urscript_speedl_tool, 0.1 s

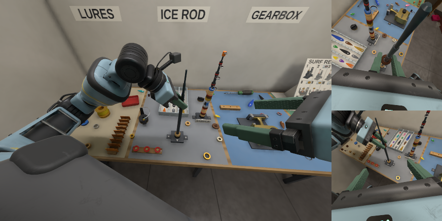R 169 173 153, -44 63 64, 82 0 57, 110. L 59 268 299, 67 73 14, 19 2 -98, 27. Base. Head 26 46. Camera 505, 0 72 70, 100 0 0

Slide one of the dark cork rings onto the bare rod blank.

speedl(in_tool([0.000, 0.000, 0.000, 0.00, 0.00, 0.00]), a=5) # right
rq_move(1) # right
speedl(in_tool([-0.122, 0.001, 0.132, 0.00, 0.00, 0.00]), a=5) # left
rq_move(202) # left
set_base([0.000, 0.000, 0.00])
set_head([0.00, 0.00])
